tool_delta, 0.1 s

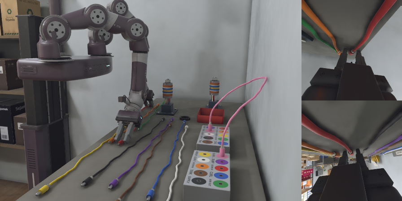R -111 358 1003, -25 66 -70, 94 0 -34, 27. L -9 358 1651, 25 72 65, -93 0 36, 29. Base. Camera 1257, 0 20 98, 100 0 0

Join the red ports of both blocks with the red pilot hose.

R500499502499500499474 L500500501500500500478 B500500500
